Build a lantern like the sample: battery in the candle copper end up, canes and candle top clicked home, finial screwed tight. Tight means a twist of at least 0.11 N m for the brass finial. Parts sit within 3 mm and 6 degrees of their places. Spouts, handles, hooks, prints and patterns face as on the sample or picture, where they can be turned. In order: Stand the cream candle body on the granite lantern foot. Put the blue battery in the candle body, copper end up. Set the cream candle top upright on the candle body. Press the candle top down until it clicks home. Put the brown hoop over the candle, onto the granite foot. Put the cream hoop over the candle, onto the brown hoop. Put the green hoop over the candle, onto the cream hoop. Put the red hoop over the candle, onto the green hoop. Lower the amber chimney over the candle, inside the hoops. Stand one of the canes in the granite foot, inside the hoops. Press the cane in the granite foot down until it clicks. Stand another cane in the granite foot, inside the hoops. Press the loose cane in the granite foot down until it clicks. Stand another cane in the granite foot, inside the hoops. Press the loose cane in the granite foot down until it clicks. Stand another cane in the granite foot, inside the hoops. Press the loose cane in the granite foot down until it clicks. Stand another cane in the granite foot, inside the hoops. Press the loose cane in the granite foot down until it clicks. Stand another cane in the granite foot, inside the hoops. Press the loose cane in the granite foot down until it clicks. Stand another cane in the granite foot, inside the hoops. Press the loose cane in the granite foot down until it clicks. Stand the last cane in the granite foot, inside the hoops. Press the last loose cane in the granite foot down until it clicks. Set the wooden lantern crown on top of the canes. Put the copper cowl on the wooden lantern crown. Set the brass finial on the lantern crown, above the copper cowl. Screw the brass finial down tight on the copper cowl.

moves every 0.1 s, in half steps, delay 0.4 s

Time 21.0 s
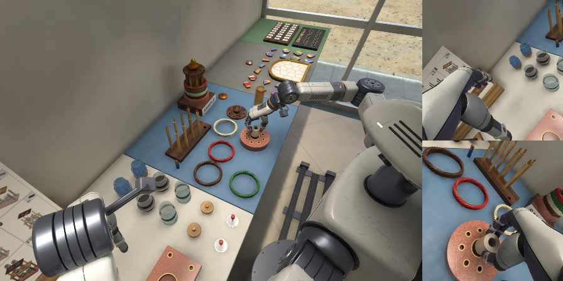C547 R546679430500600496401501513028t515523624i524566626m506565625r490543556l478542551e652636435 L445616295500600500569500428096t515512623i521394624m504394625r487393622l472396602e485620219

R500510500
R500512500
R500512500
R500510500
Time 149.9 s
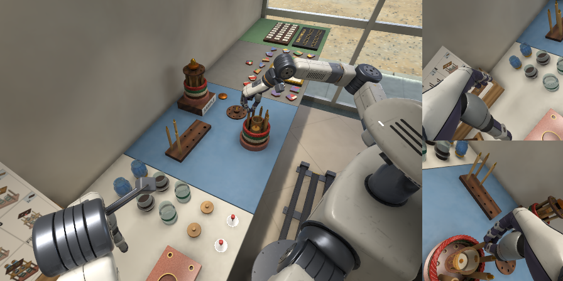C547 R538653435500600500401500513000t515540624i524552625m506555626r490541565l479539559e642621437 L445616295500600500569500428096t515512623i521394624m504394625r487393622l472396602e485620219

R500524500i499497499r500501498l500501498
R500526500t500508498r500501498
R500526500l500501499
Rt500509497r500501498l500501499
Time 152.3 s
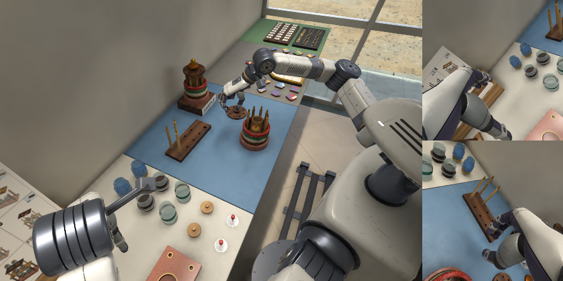C547 R513645425500600500400500499028t515526624i524569626m506568626r490540565l478540557e616616437 L445615295500600500569500428096t515512623i521394624m504394625r487393622l472396602e485620219

R396504461501484502500l501499501
R396504461501482502500
R396508461501482502500
R401510465500484500500
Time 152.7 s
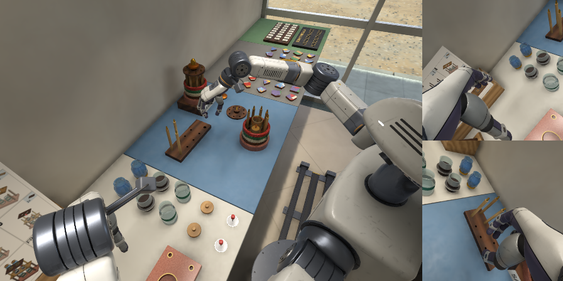C547 R489645416501600500401501485029t515525624i524569626m506569626r490540566l479540559e594616430 L445616295500600500569500428096t515512623i521394624m504394625r487393622l472396602e485620219

R411512468500486500500e407496412
R433516474501490502500e430490427
R460514485502494503500e460494455
R483508497
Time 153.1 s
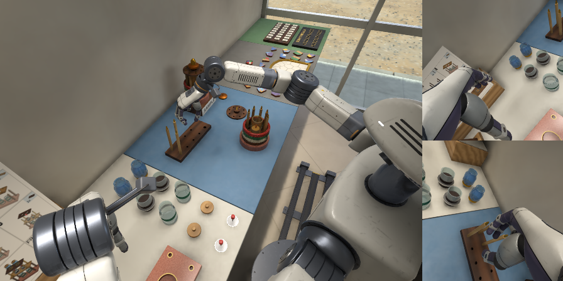C547 R469647409501600500404501473029t515525624i524569626m506569626r490540566l479539560e573617416 L445616295500600500569500428096t515512623i521394624m504394625r487393622l472396602e485620219

hold
R500500503
hold
hold
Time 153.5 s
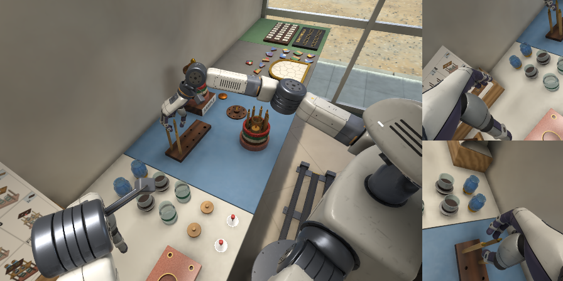C547 R461649406500600500405500469029t515525624i524569626m506569626r490540566l479539560e563616405 L445616295500600500569500428096t515512623i521394624m504394625r487393622l472396602e485620219

R500514500t500505500i500494500m500494500
R500530500
R500544500t500505500i500494500m500494500
R500546500t500504500i500494500m500494500
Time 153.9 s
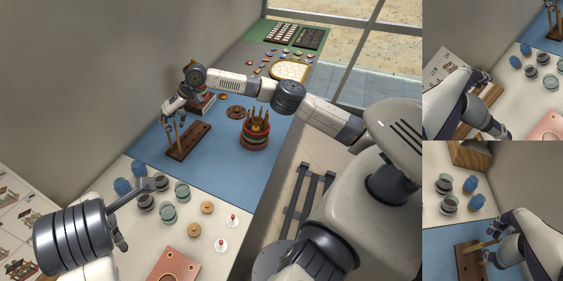C547 R461649406500600500405500469029t515525624i524569626m506569626r490540566l479539560e563616405 L445616295500600500569500428096t515512623i521394624m504394625r487393622l472396602e485620219

R501540502t500504500i500494500m500494500
R502528499t500504500i500494500m500494500
Rt500504500i500494500m500494500
R500504500t500504500i500494500m500494500
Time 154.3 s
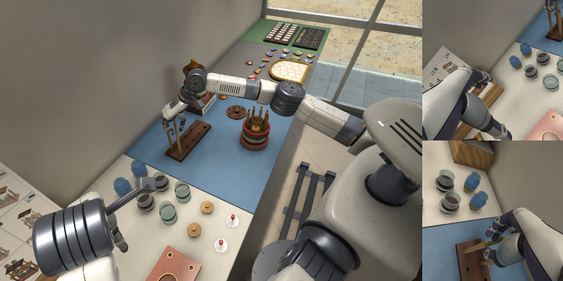C547 R461656406500600500405500469016t515531624i524562626m506562626r490540566l479539560e564620407 L445616295500600500569500428096t515512623i521394624m504394625r487393622l472396602e485620219

Rt500501500m500497500
Rt500505498i499498498m500498498r500500499l500500499
Rt501509497i498498498m500498497r500500497l500500497
Rl501500497
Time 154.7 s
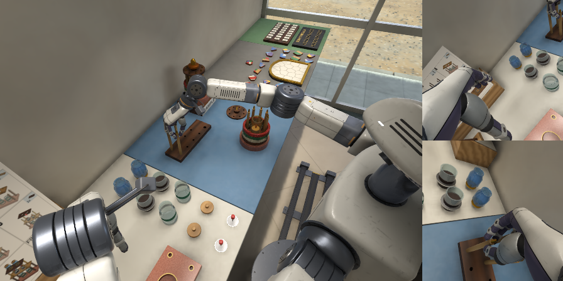C547 R461660406500600500405500469005t515534625i525554626m506554626r490540566l479539560e564622408 L445616295500600500569500428096t515512623i521394624m504394625r487393622l472396602e485620219

Ri499495499m500495499r500500497
Rr500500497l501501497
hold
R500492500t500506499m499496498r500500497
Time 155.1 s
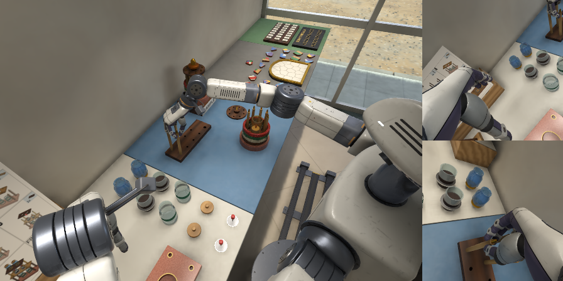C547 R461660406500600500405500469004t515536624i524555625m507555625r490540564l479539557e564622408 L445616295500600500569500428096t515512623i521394624m504394625r487393622l472396602e485620219

R500478500t500505499i499497499m499497498r500501498l500501499
R500454500t500505499m500498499
R500428500t500504499r500501500l500500501
R513418501i500498499r500500501
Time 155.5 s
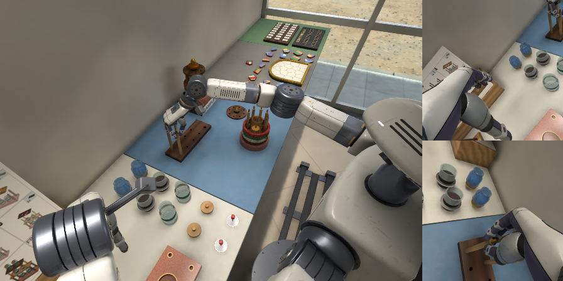C547 R461660406500600500405500469004t515535624i524554626m507554626r490540561l479540554e564622408 L445616295500600500569500428096t515512623i521394624m504394625r487393622l472396602e485620219

R535422504499504498500r500500502l500499502e532454524
R565438512499510498500e569458562
R592452518500514500500r500500502l500500502
R609466518500516500500t500503499
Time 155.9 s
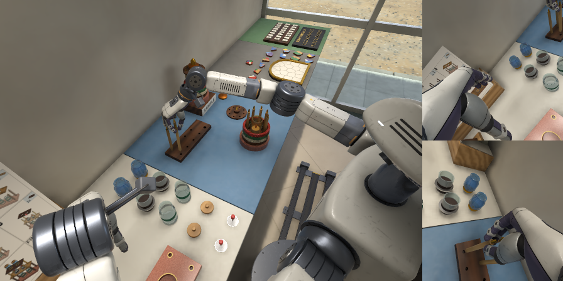C547 R462647406500600500405500469004t515535625i524554626m507554626r490541560l479540555e563616406 L444616295500600500569500428096t515512623i521394624m504394625r487393622l472396602e485620219

R613474517500516500500
R613480517499516498500
R616484518499516498500t501504499e613486552
R616486518499516498500e614486542
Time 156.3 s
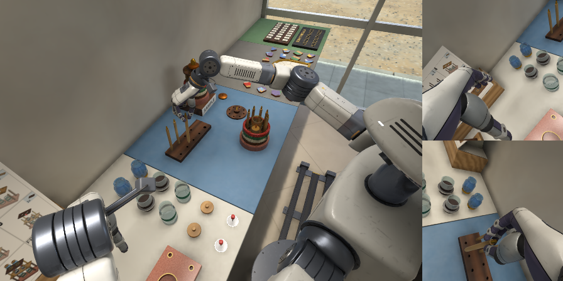C547 R478637409500600501403500477005t515535625i525554626m507554626r491541563l479540557e580609420 L445616295500600500569500428096t515512623i521394624m504394625r487393622l472396602e485620219

R616488518499516498500r500500501e612490533
R616492518499516498500e612498526
R614494519499518498500e612502518
R617496519499518498500e613506513
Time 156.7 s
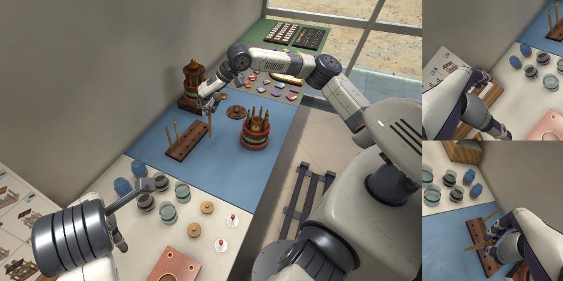C547 R504633412500600501401500490005t515534625i525554626m507554626r491541563l479540557e603606431 L445616295500600500569500428096t515512623i521394624m504394625r487393622l472396602e485620219

R617496519500516500500e612510506
R614502519500516500500e610516500
R609504518499516498500e606518493
R589508515499514498500
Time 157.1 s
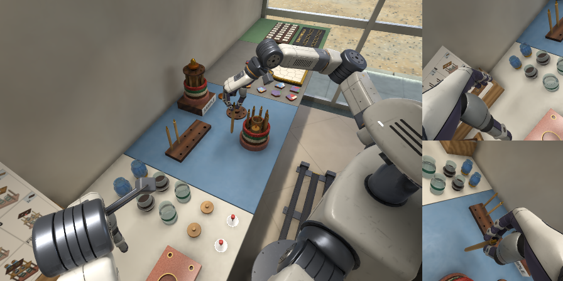C547 R524632416500600500400500500005t515534625i525554626m507554626r491541564l479540557e626606435 L444616295500600500569500428096t515512623i521394624m504394625r487393622l472396602e485620219

R563512509500508497500
R533512506500504497500
hold
hold
